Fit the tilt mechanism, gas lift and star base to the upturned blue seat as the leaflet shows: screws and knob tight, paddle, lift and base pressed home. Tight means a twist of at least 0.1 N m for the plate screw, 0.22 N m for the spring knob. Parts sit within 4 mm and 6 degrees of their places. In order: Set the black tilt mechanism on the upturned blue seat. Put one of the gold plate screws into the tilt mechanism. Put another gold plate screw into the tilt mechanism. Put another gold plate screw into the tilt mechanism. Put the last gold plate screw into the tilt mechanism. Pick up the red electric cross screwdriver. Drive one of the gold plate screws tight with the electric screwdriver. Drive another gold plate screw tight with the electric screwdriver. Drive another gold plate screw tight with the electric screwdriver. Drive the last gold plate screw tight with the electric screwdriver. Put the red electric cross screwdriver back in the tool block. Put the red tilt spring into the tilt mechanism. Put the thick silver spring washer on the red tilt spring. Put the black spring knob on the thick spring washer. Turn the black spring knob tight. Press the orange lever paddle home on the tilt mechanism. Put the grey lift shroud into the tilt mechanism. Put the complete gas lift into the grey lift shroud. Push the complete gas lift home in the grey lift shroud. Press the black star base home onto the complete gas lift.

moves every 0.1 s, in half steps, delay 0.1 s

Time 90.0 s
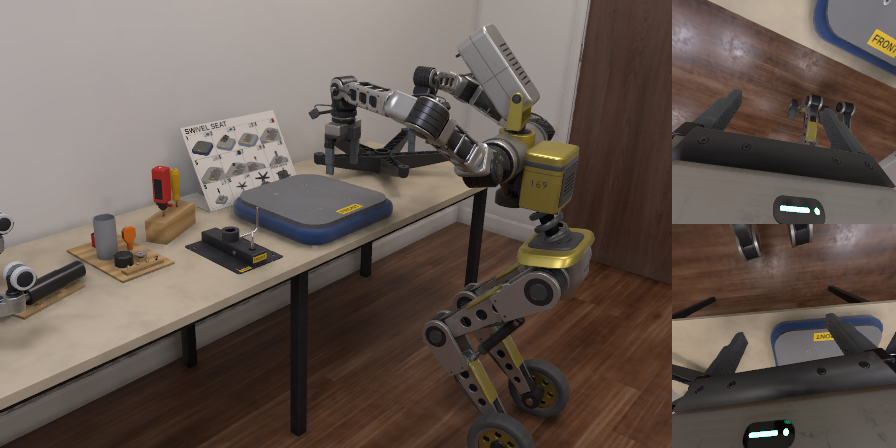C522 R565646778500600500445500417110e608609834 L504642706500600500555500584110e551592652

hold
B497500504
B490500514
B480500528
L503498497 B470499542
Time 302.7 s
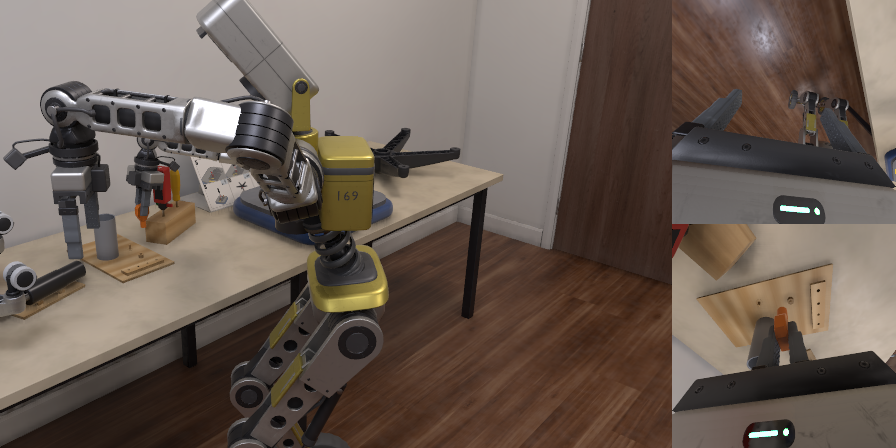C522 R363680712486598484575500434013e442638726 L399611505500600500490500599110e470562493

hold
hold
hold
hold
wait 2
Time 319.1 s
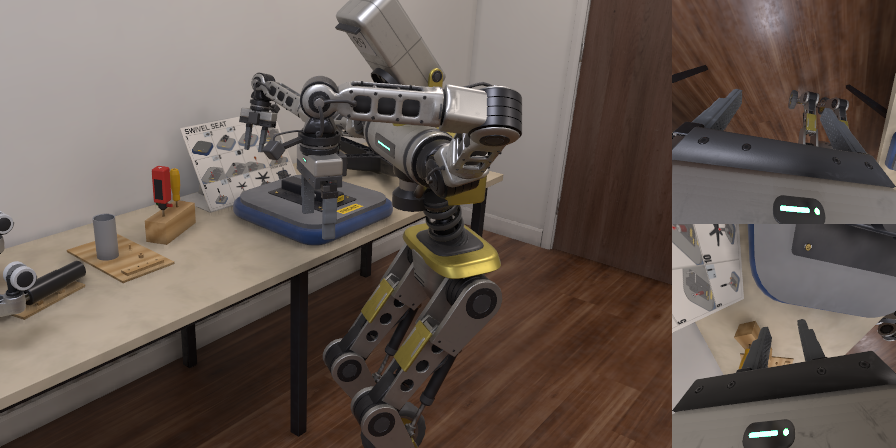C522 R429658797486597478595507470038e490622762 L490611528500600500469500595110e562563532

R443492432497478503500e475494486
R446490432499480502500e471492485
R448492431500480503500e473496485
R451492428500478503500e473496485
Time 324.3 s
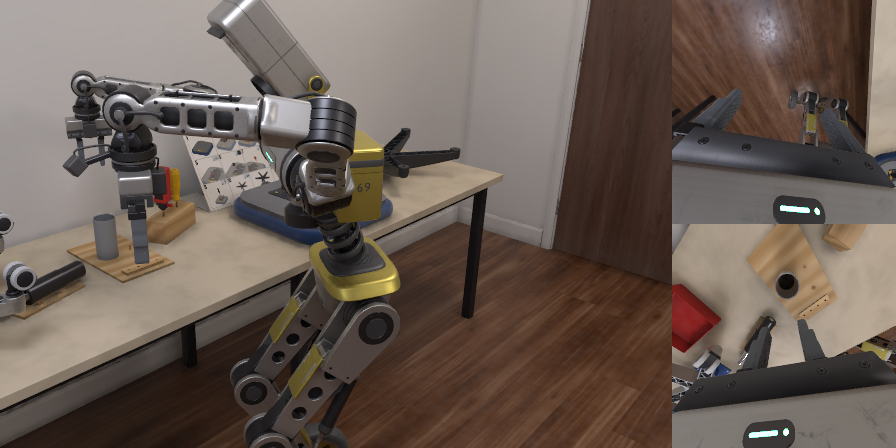C522 R335642704500600500593500536038e405600718 L414611503500600500476500597110e487562502

B510499486
R501498496 L506498500
hold
L501500498
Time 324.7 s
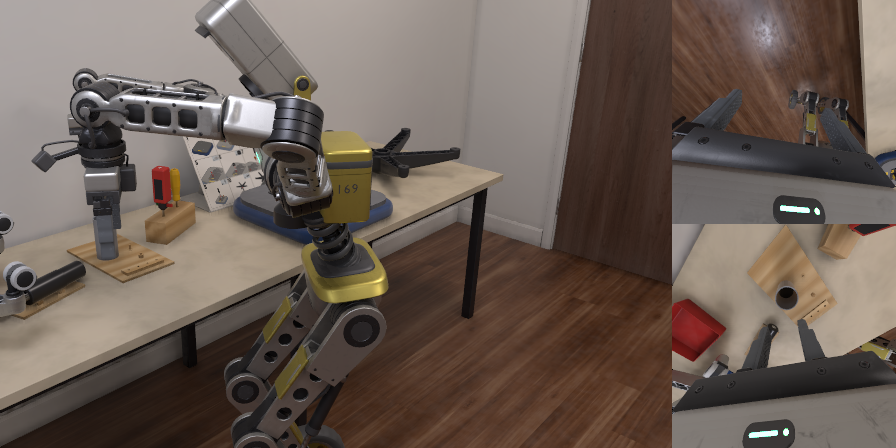C522 R335641707500600500594500534038e405600720 L410611505500600500479500598110e482562502

R499502502
hold
hold
hold
R500512500
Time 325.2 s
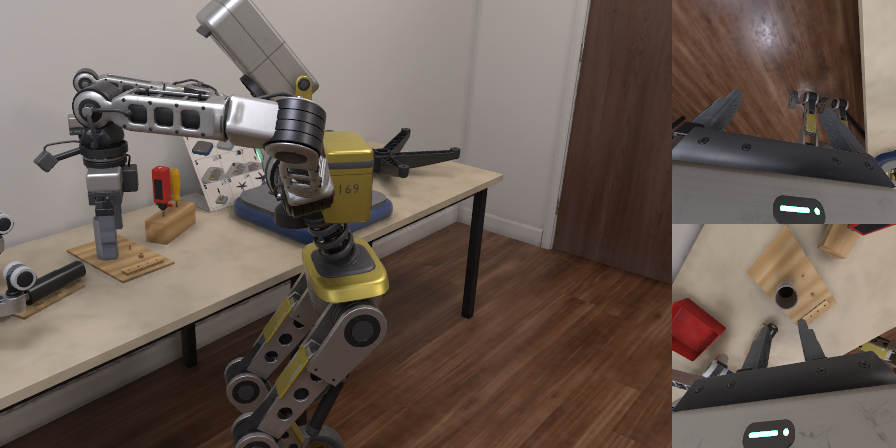C522 R335642707500600500594500534038e405600720 L410611505500600500479500598110e482563501

R502528501500502500500
R503552503500504500500
R503574503500504500500
R503590503500506500500
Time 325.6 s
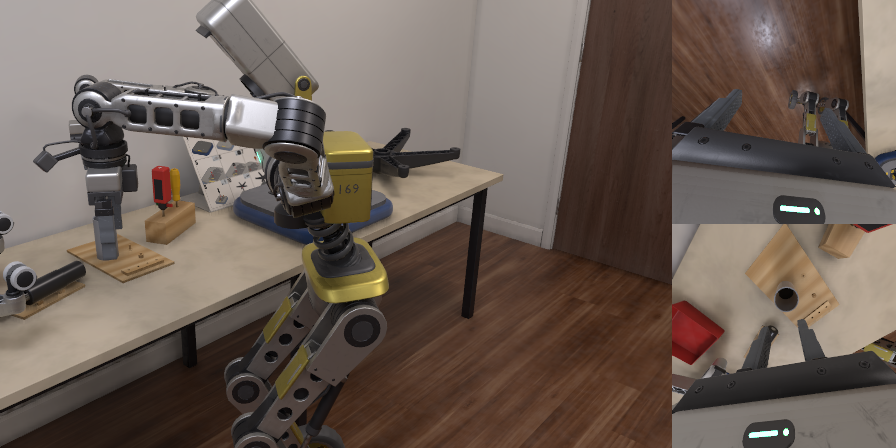C522 R335650707500600500595500532038e406605721 L410611505500600500479500598110e482563501

R503594503500506500540
R503590503499506502540
R503580503499504502539
R503560503500504500500
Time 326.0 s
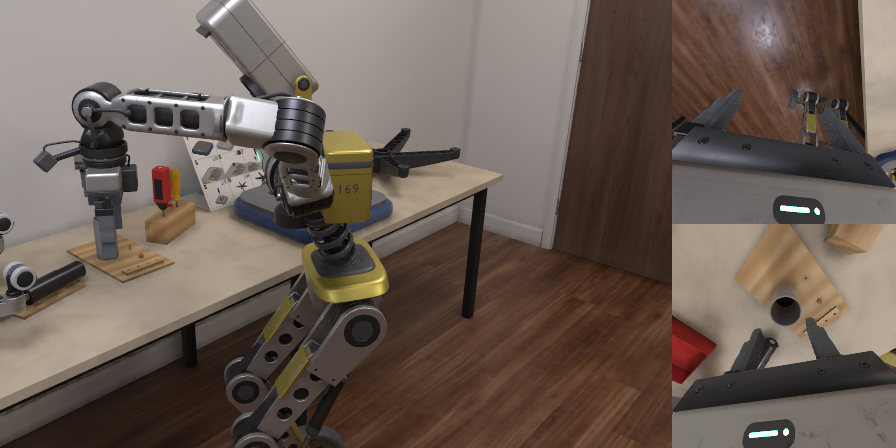C522 R336670708500600500596500528083e407611722 L410611505500600500479500598110e482563501

R502536501
R500516500
hold
hold
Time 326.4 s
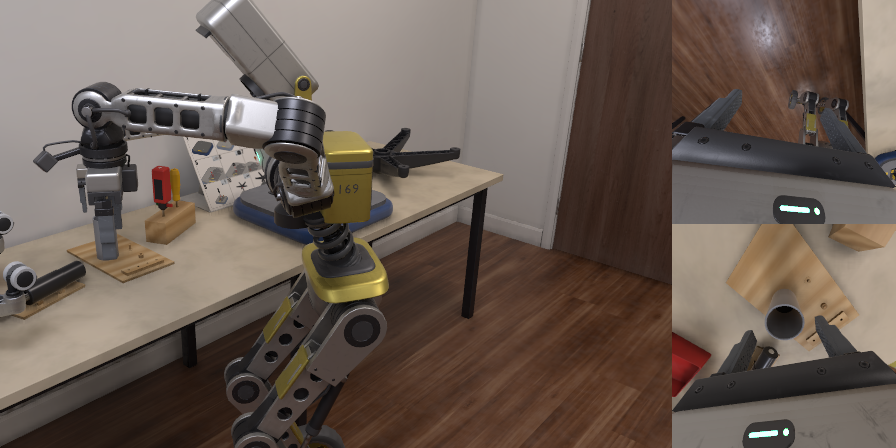C522 R336677708500600500596500527083e407613722 L410611505500600500479500598110e482562501

hold
hold
hold
R502498501
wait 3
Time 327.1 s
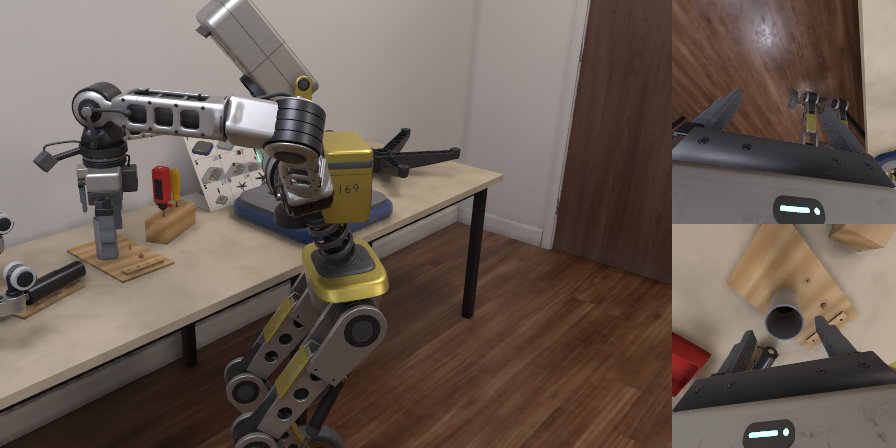C522 R337677708500600500596500527083e407613722 L410611505500600500479500598110e482562501

R501512498
R501526498
R500540497
R500550497
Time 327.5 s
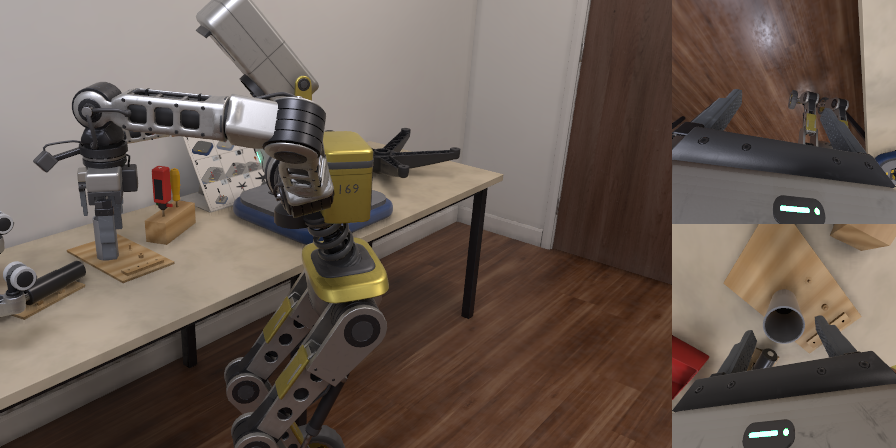C522 R337682708500600500596500527083e407615721 L410611505500600500479500598110e482562501

R501548498
R500542500
R500530500
R501518498
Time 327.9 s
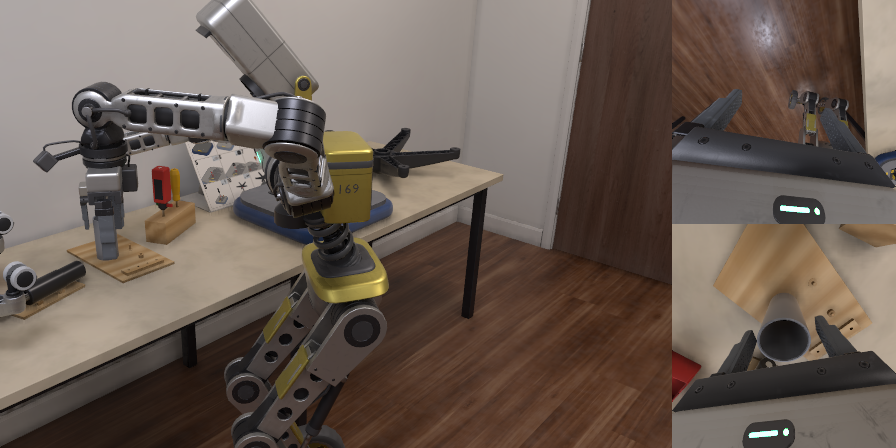C522 R337691708500600500596500527083e406618720 L410611505500600500479500598110e482562501

R500508500
hold
hold
R500498500500500500476
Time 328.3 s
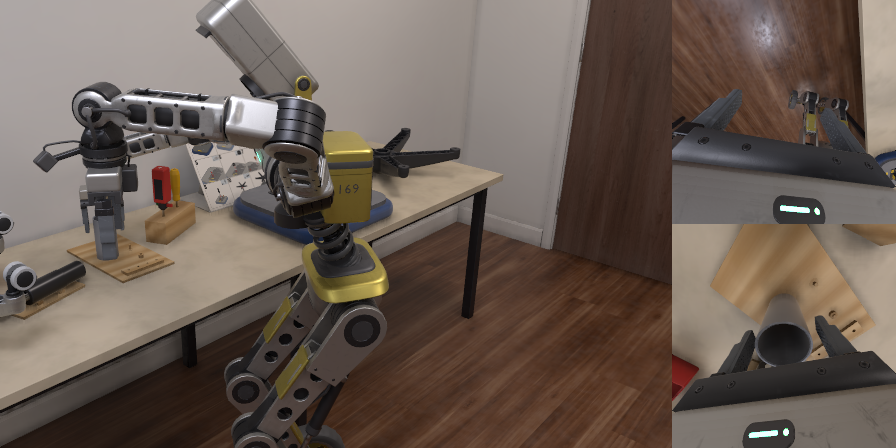C522 R337692708500600500596500527083e406619719 L410611505500600500479500598110e482562501

hold
hold
R500500500
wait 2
R500490500
R502478501
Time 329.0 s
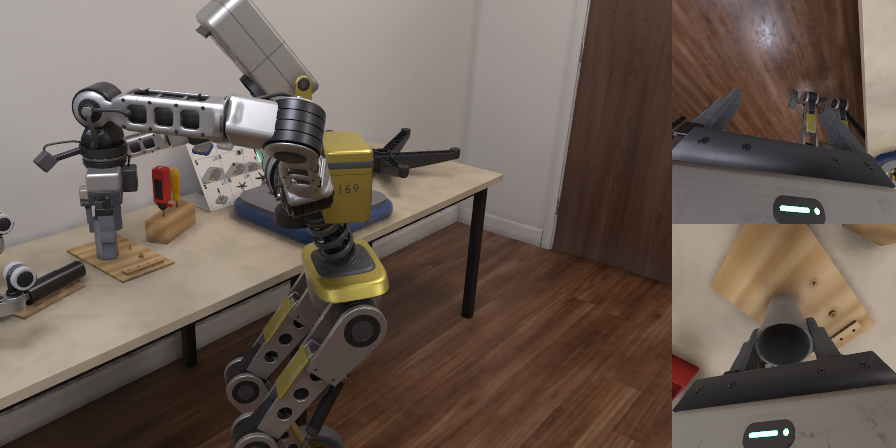C522 R337692708500600500596500527060e406619720 L410611505500600500479500598110e482563501

R509462502
R522452506
R549454516
R576464526
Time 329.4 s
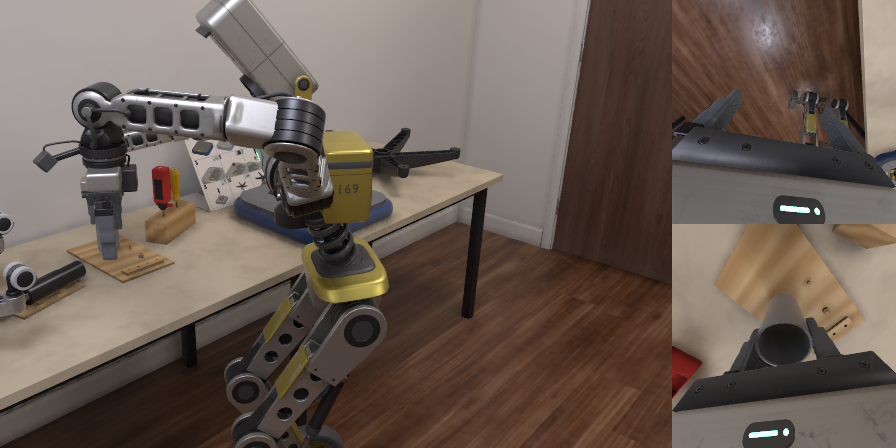C522 R340683709500600500596500527060e412614726 L410611505500600500479500598110e482562501

R590468531
R597470531
R600472534
R599472536
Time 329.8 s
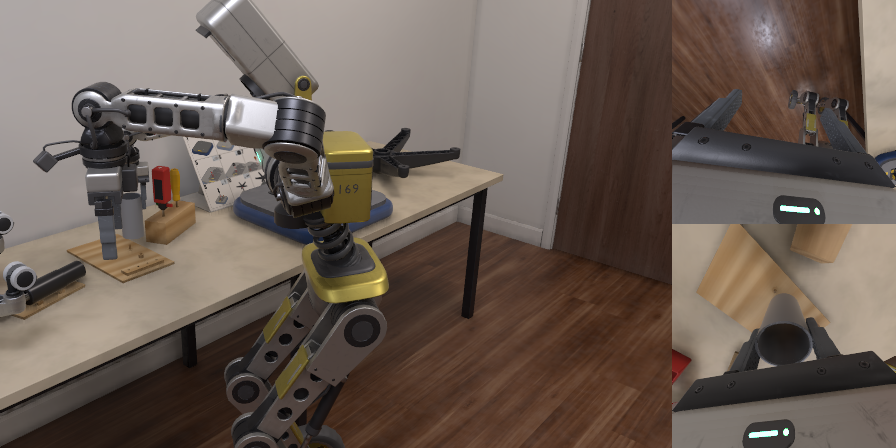C522 R360676716499600500596500527060e431609739 L410611505500600500479500598110e482563501

R599474538
R596476541
R593476546e600482516
R591478550e597488507
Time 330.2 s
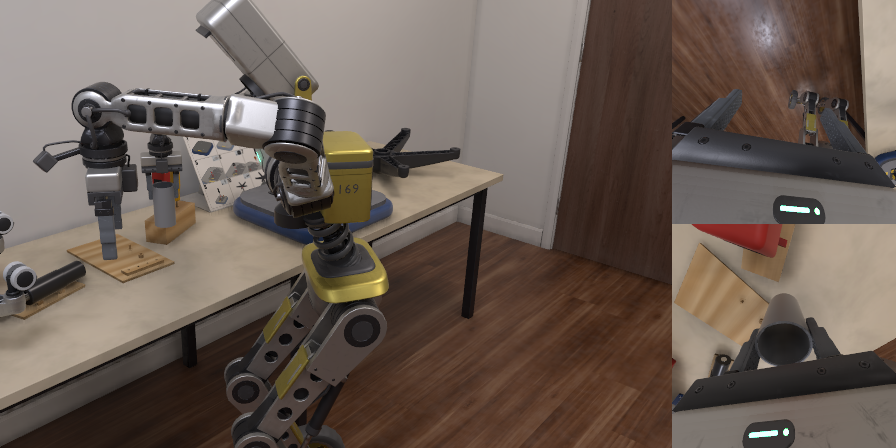C522 R381671725499600500596501527060e453604744 L410611505500600500479500598110e481563502

R590480555e601490500
R586482559
R584484562
R581484565
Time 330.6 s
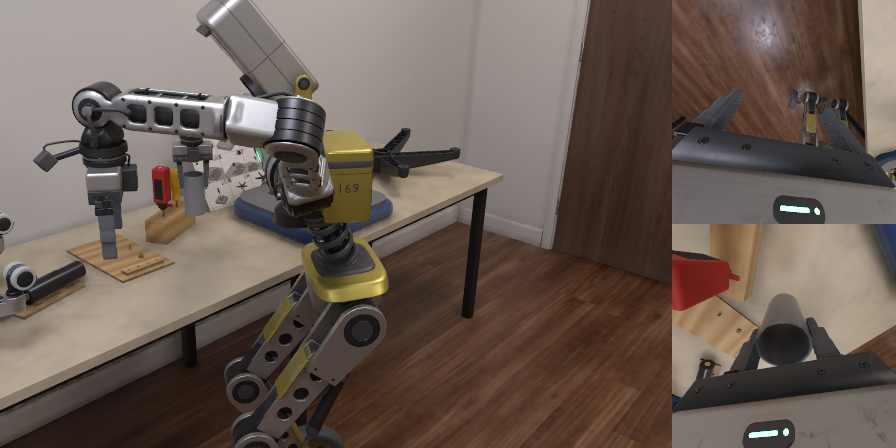C522 R401666738499600500596500527060e475601743 L410611505500600500479500598110e482562501

R583484569
R582486571e569494475
R579486571e562498474
R579486571e554498475
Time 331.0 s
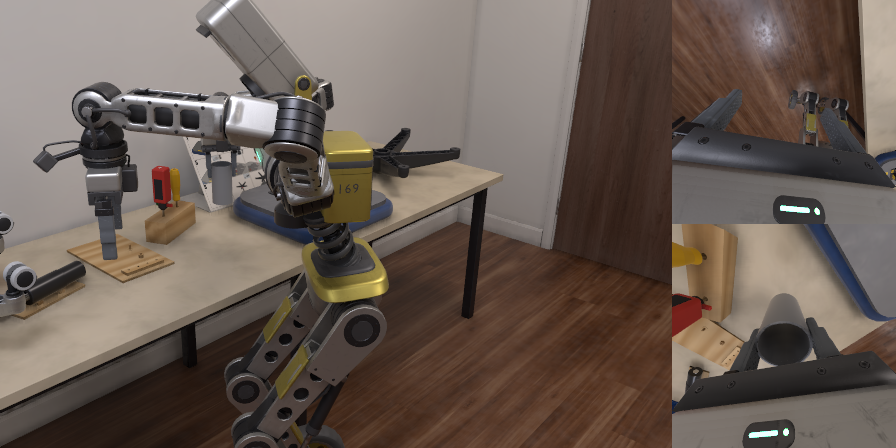C522 R418663753500600500596500527060e491599738 L410611505500600500479500598110e482563501

R582486571e549494474
R582486571e542496476
R579486571e533502481
R579486571
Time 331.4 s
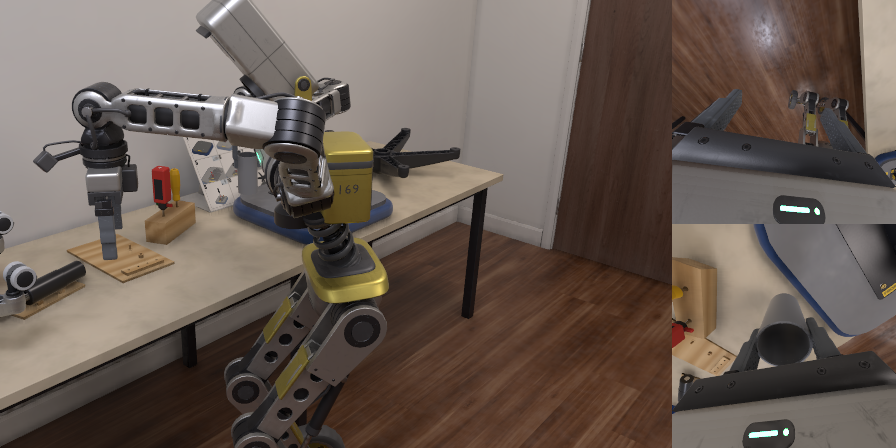C522 R436660769500600500596500527060e500599733 L410611505500600500479500598110e482562501

R580486569
R580486569
R580486572e503500497
R580486572e496504502
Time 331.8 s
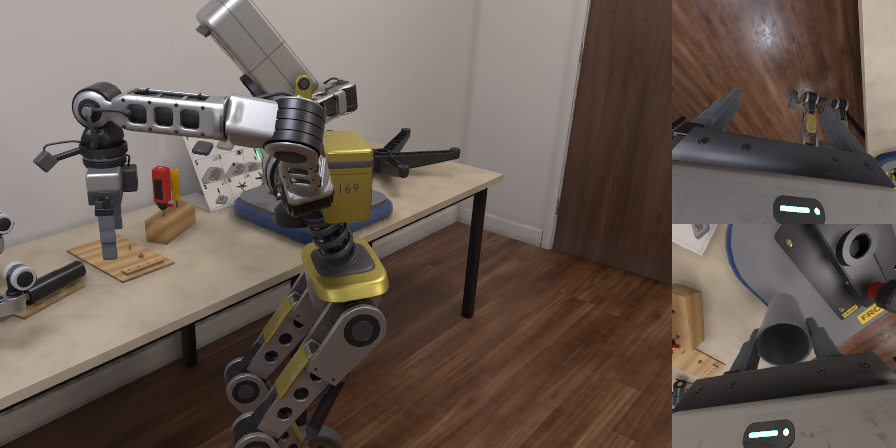C522 R454657785500600500596500527060e502599731 L410611505500600500479500598110e482563501

R579484571e488502508
R577484570e480502514
R574490567
R565500559
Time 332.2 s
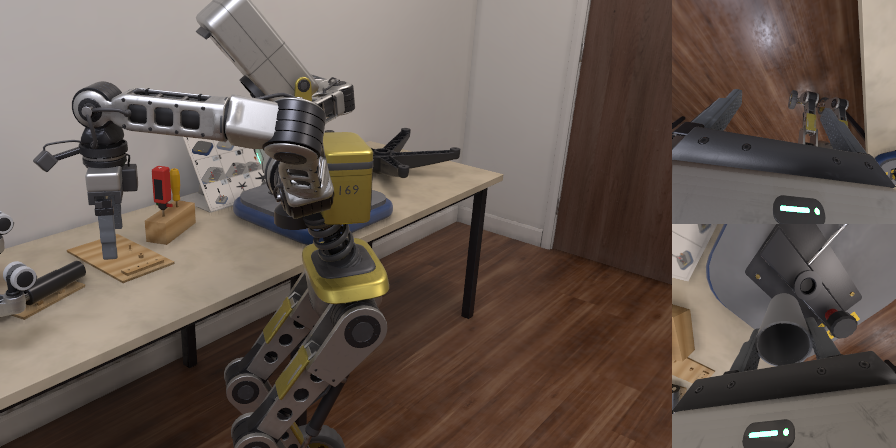C522 R471654800499600500596501526060e498599734 L410610505500600500479500598110e482562501

R539514537
R514526515
R502520504
hold
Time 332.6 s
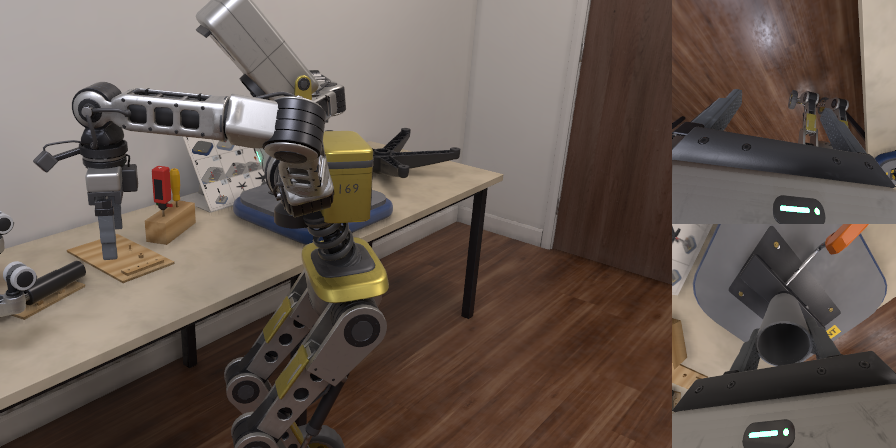C522 R479657807500600500596500527060e494602737 L410611505500600500479500598110e482562501

hold
hold
R498510499
R498522496
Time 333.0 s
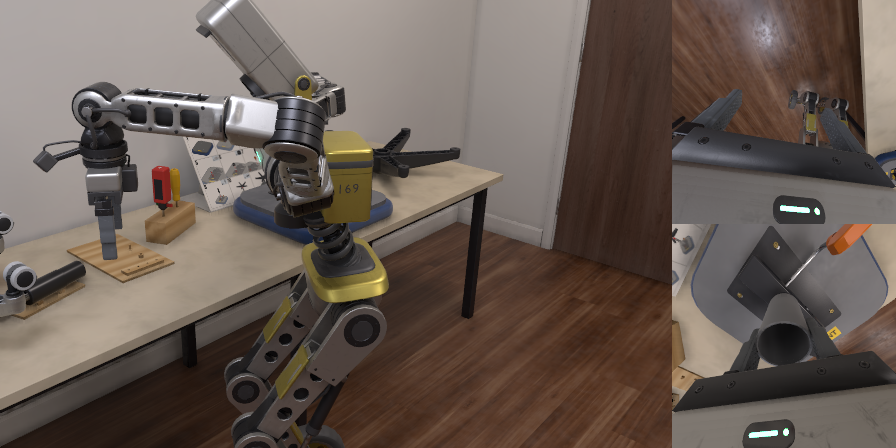C522 R478658807500600500596500527060e494602737 L410611505500600500479500598110e482562501

R498524496
R500520497
R500520500
R499522502
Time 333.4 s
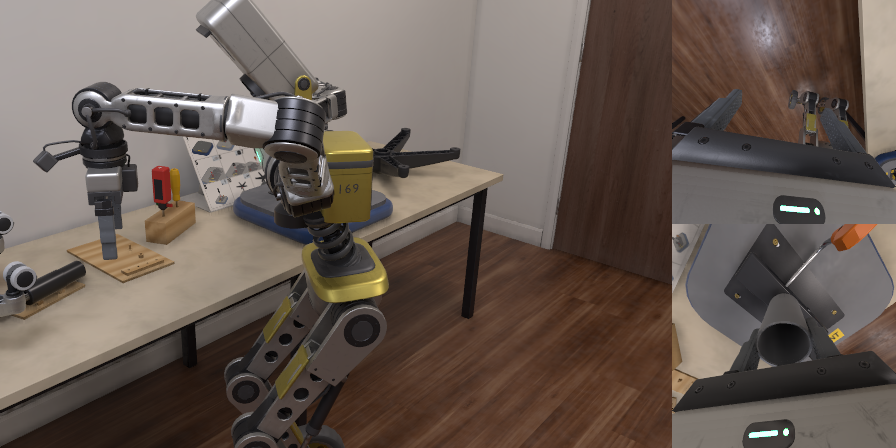C522 R478663806500600500596500527060e495604736 L410611505500600500479500598110e482562501

R500524500
R498522499
R500516500
R499510502
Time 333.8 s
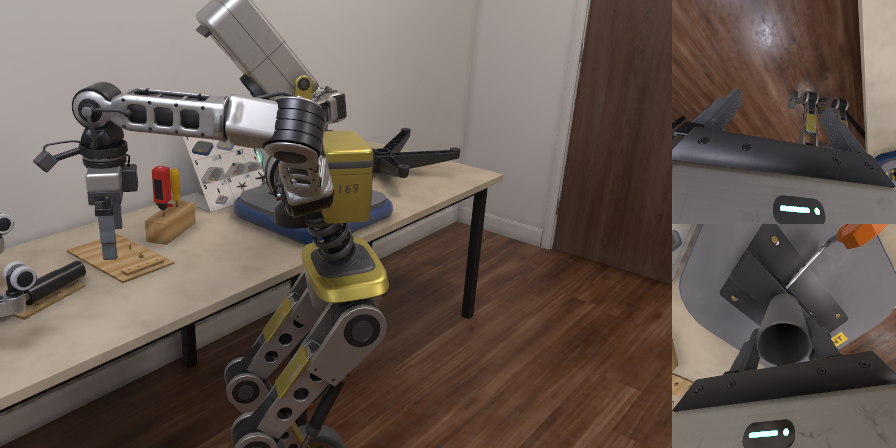C522 R478668807500600500596500527060e495606736 L410611505500600500479500598110e482562501

hold
hold
hold
R498502499500500500520
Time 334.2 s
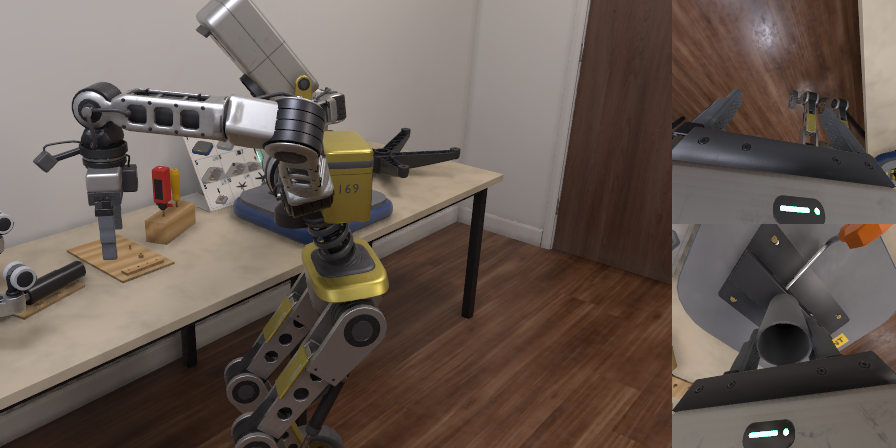C522 R478668807500600500596500527060e495607737 L410611505500600500479500598110e482562501

hold
hold
R502500501
R502496501
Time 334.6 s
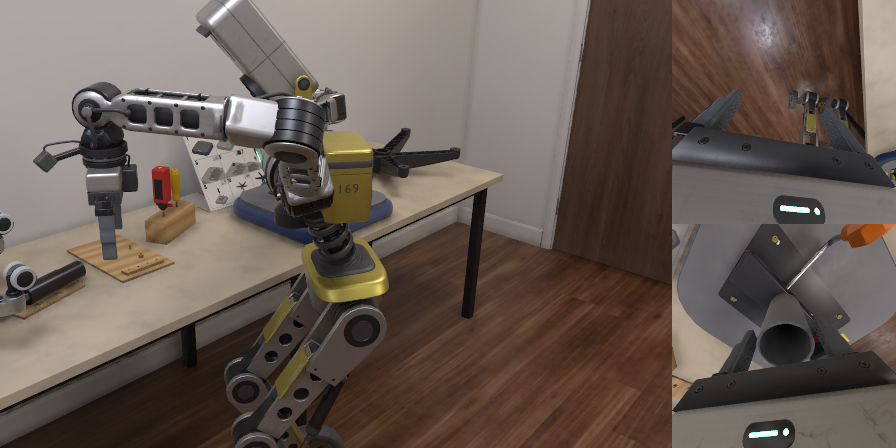C522 R478669807500600500596500527080e495607737 L410611505500600500479500598110e482562501

R500488500
R500472500
R500454500
R494440492500498500500
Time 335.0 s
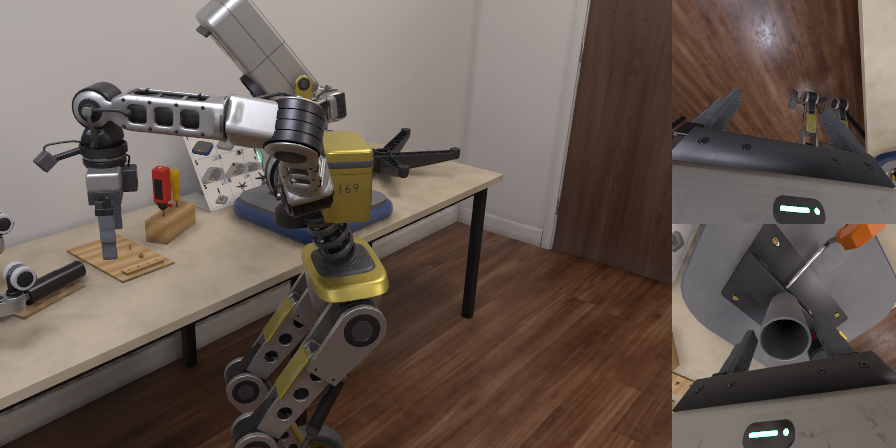C522 R478663807500600500596500527080e495604736 L410611505500600500479500598110e482562501

R481432479500494500500e518470489
R463442460500488500500
R445466439500484500500
R432488425500482500500
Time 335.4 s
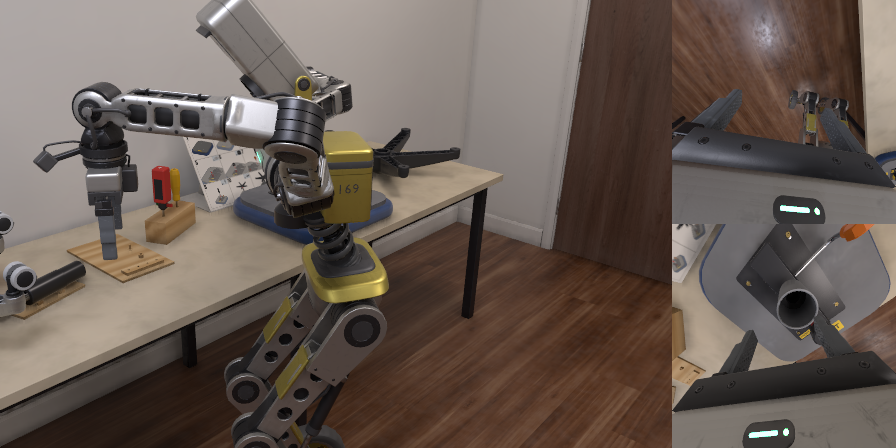C522 R470651798500600501594499534080e501597732 L410611505500600500479500598110e482562501

R428500421499482502500
R426510420499482502500e520506486
R428518421499482502500
R428528424499484502500
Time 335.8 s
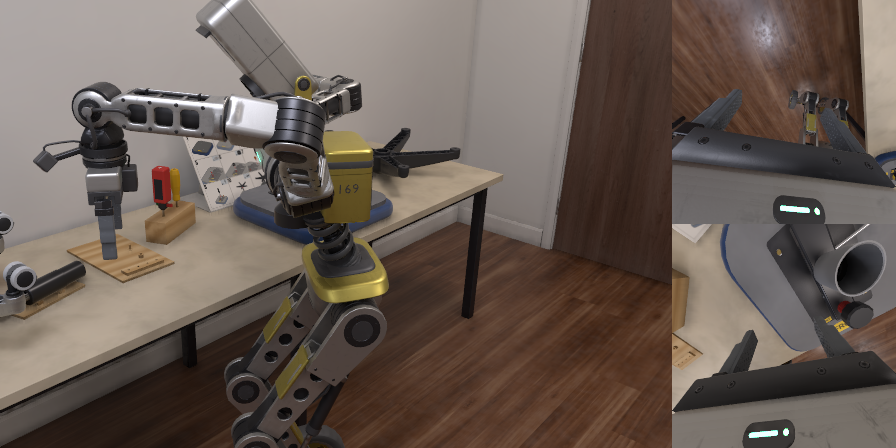C522 R455652780500600501588500547080e506597729 L410611505500600500479500598110e482562501

R431540427499484502500
R433544428497482500500
R437546432498482499500e485516514
R449540443500486500500
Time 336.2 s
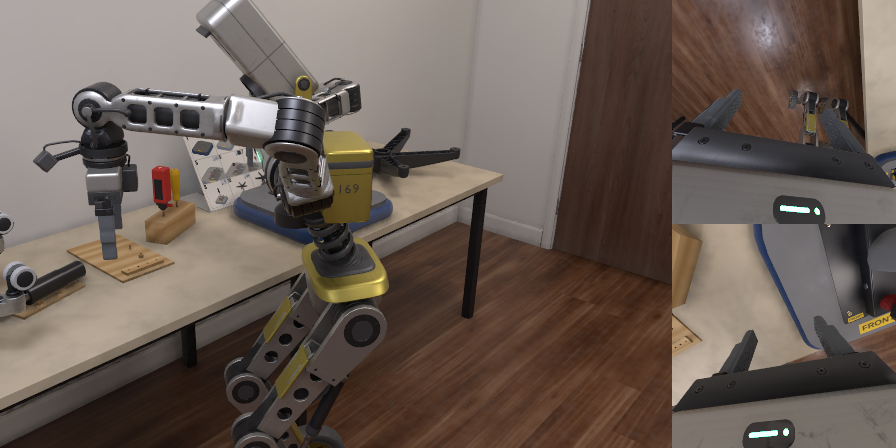C522 R440662764501600500581499558080e504599731 L410611505500600500479500598110e482562501

R465528461499490502500
R481514479499494502500
R491506492
hold
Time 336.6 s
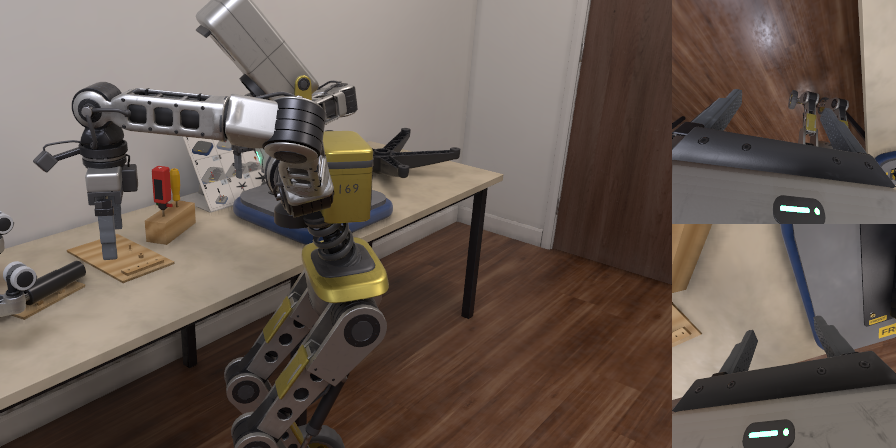C522 R435666759500600500578500562080e502600732 L410611505500600500479500598110e482562501

hold
hold
B500500504
B499500515
B499500531
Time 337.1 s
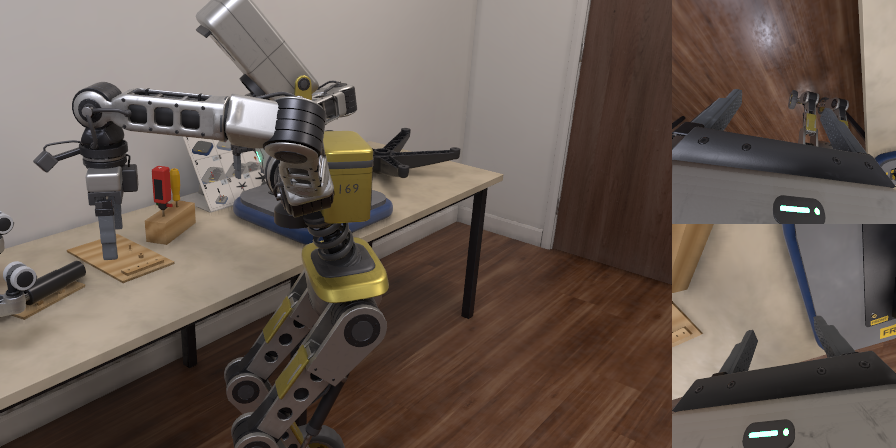C522 R434666758500600500578500563080e500600732 L411611504500600500478500598110e484562501

L501500498 B500500546
R498498499 L501500498 B500500557
R497500497 L501500498 B499500565
L503500500 B499500568
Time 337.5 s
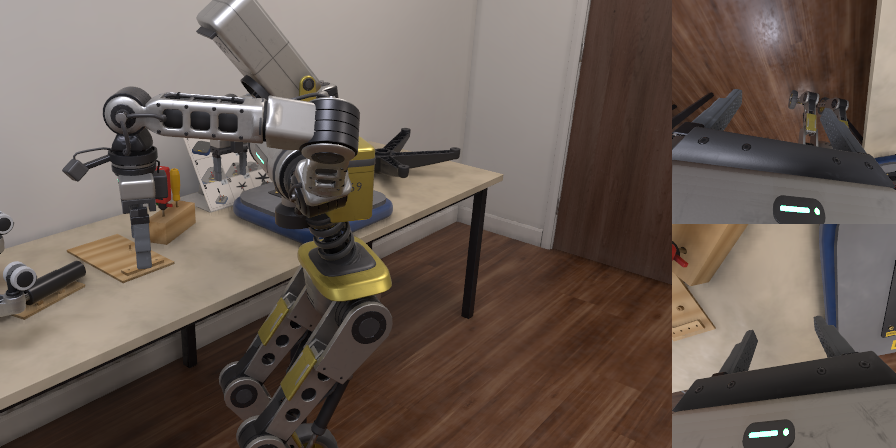C522 R414665749500600500568500574080e481600734 L429611494500600500464500593110e504563503

R500500500 B499500567
B500500563
B500500554
B500500541
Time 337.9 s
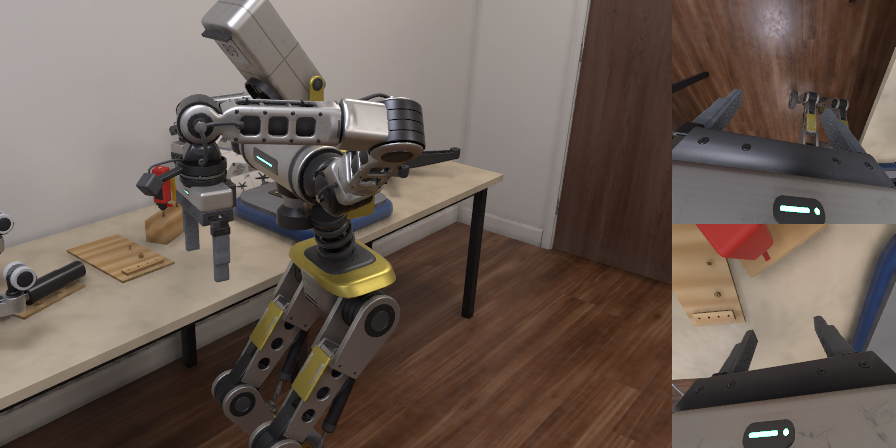C522 R389666732500600500551500586080e459600731 L456611486500600500446500584110e526563509

R502500501 B499500526
L497500500 B500500511
R503500503
L497500500
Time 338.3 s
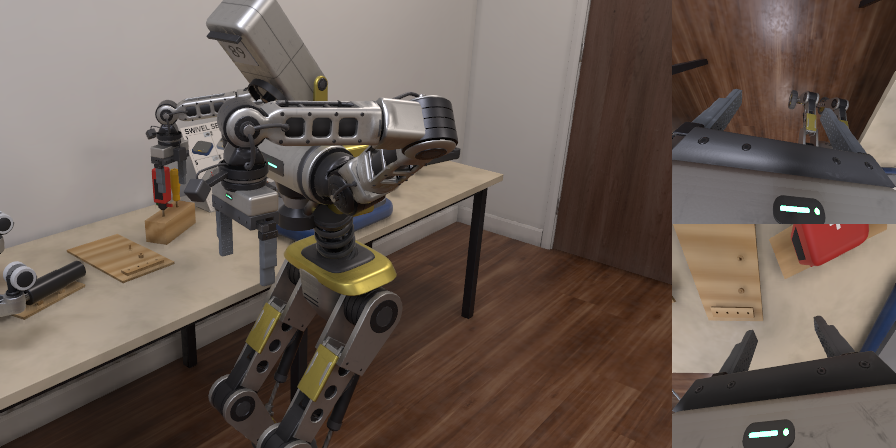C522 R382665726500600500546500589080e454600729 L464611484500600500440500580110e531563511

hold
hold
hold
R494502492500504500500
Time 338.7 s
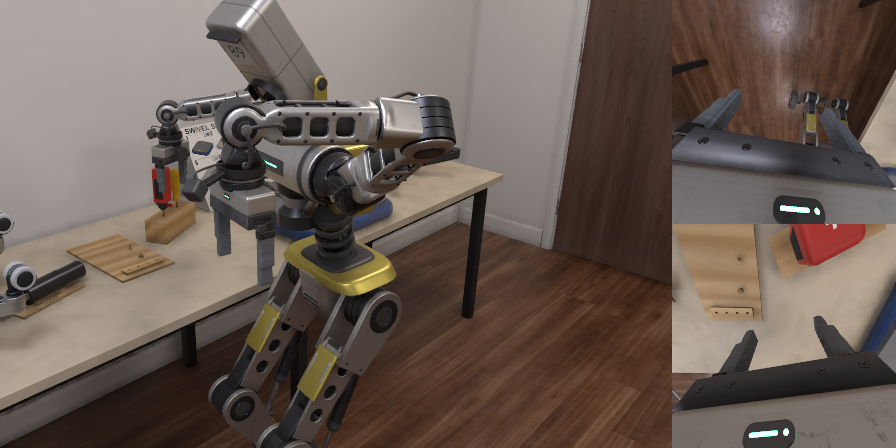C522 R383666726500600500546500589080e454600729 L464611484500600500440500580110e531562511

R483506483499510502500
R468512467499520502500
R456516454499528502500
R448520444497532503500e445512505
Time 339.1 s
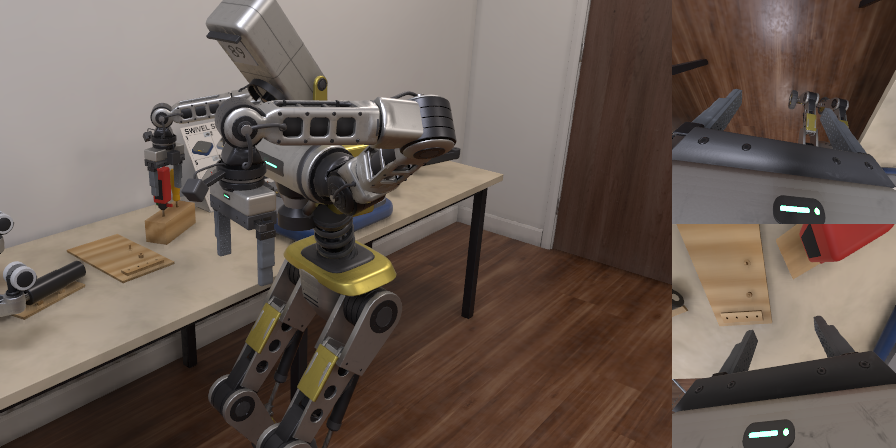C522 R376668719499600499558501582080e447600730 L464611484500600500440500580110e531562511

R446520440497536503500e444518504
R446520440497536503500
R445520442497536503500
R445520442497536503500
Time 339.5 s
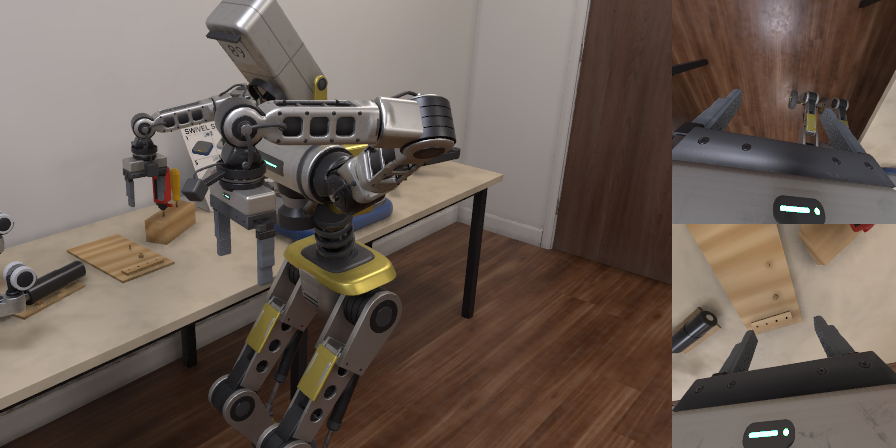C522 R364672706496600498577504563080e433603730 L464611484500600500440500580110e531562511

R445520442496536505500
R445520442498536506500e437510487
R445520442499536504492e432514484
R445518442499536504500
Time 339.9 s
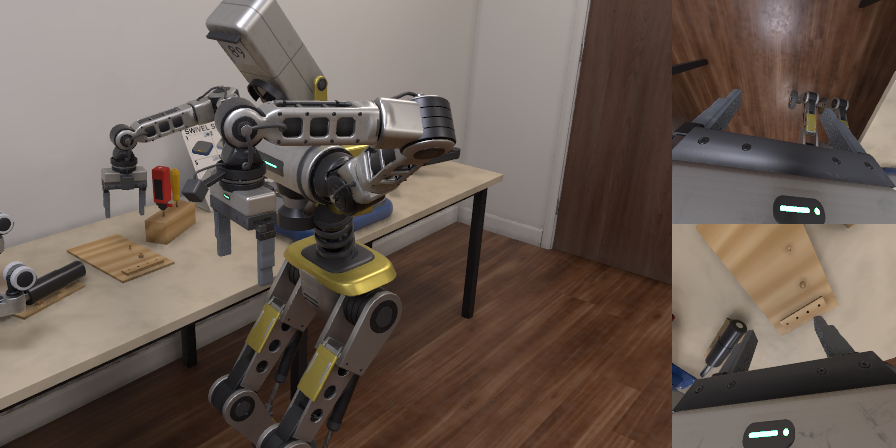C522 R352677693493600498591508540072e418605727 L464611484500600500440500580110e531563511

R444518443499536504500
R445520442499536504500
R445520442499536504500
R446520443499536504500
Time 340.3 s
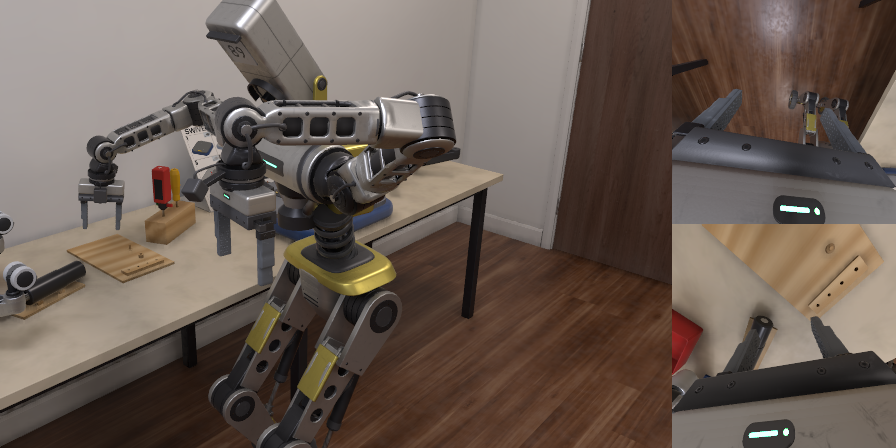C522 R340681680489599500599511513072e403606720 L464611484500600500440500580110e531562511

R444520443499534504500
R444520443499534504500
R446520443500536506500
R446518443500536506500
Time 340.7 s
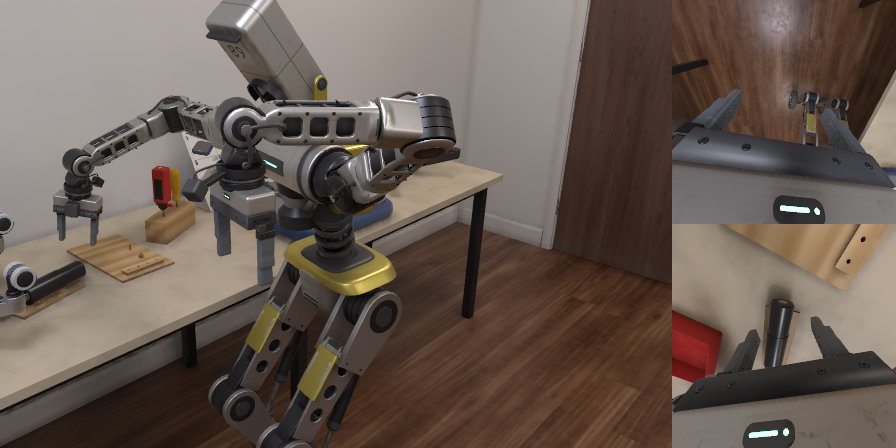C522 R328686667487599503598514487072e389609709 L464611484500600500440500580110e531562511

R446518443502536504500
R447520446500534503500e447506433
R453518451499530504500e456506435
R463508463499522504500
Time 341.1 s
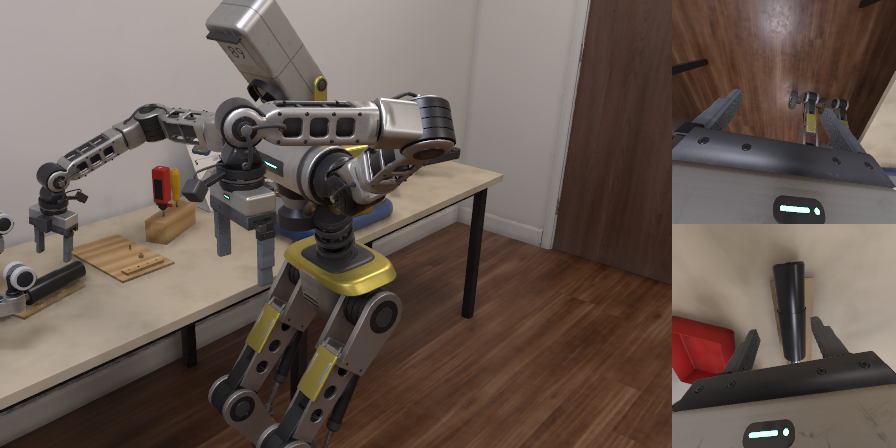C522 R317690655485599506591516462072e378611694 L464611484500600500440500580110e531562511

R481508479500514503500
R489504491
R497502497500502500500
hold
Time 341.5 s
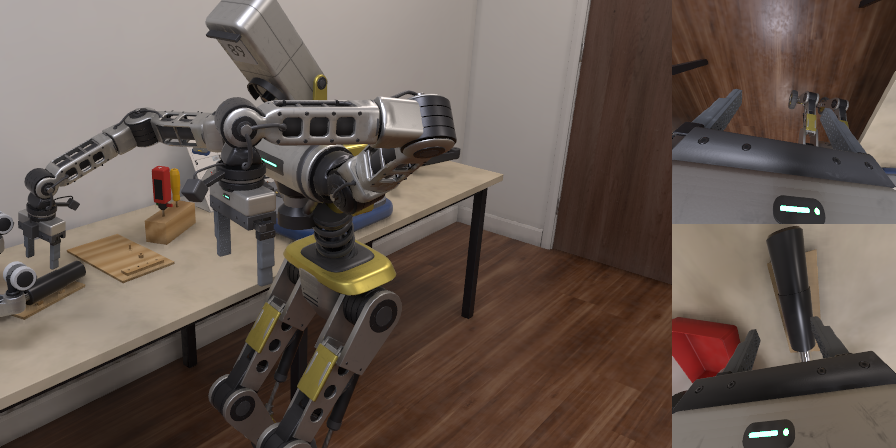C522 R314691652484598508588517456072e375612690 L464611484500600500440500580110e531562511

hold
R501510496
R502522491
R506540487
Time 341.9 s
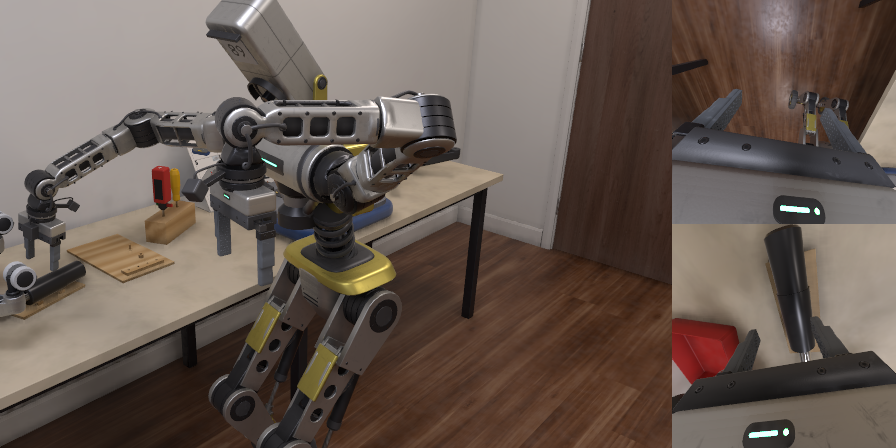C522 R314693651485599508588517456072e375613689 L464611484500600500440500580110e531562511

R506554484
R504562490
R501560496
R500548500
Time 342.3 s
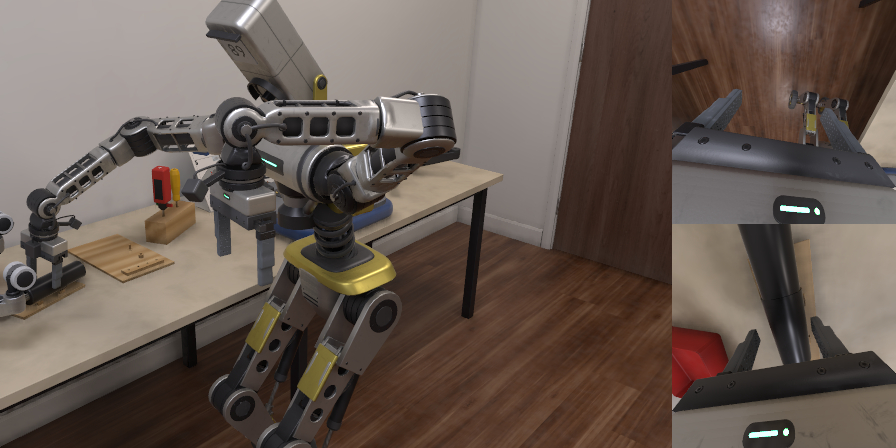C522 R315706649485599508588517456072e374618684 L464611484500600500440500580110e531562511

R500534500
R500518500
hold
R500504500
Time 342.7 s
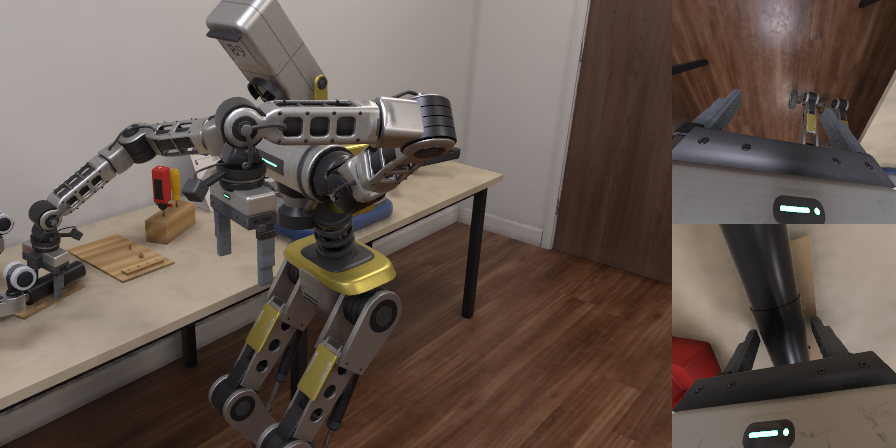C522 R315710649485599507588517456072e373620682 L464611484500600500440500580110e531562511

hold
R500504500502500501460
R500504500502500501460
R499504502502500501460
R500502500500500500490
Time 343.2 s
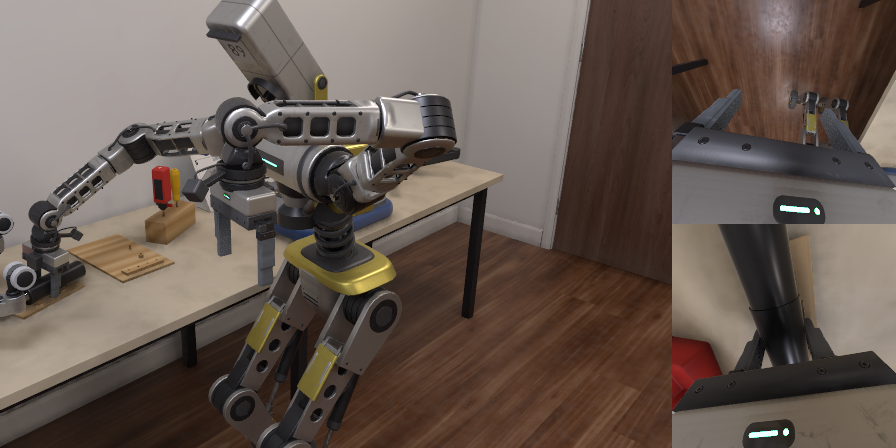C522 R315711648485599508588517456051e373620682 L464611484500600500440500580110e531562511

R500502500500500500490
R500502500500500500490
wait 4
R500492500
R500478500
R501450496
R501424487499498502500
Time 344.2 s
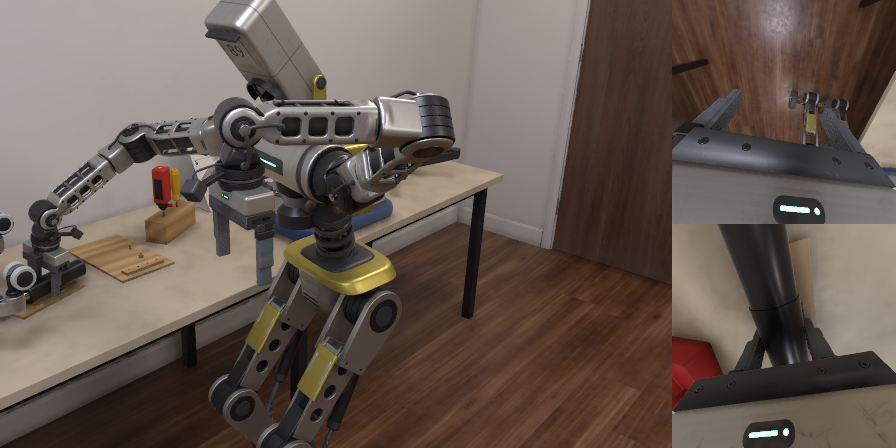C522 R315707648485599508588517456051e374618684 L464611484500600500440500580110e531562511

R504412474499494502500
R507400464500492500500
R510394458500490500500
R510396458500490500500e497462503
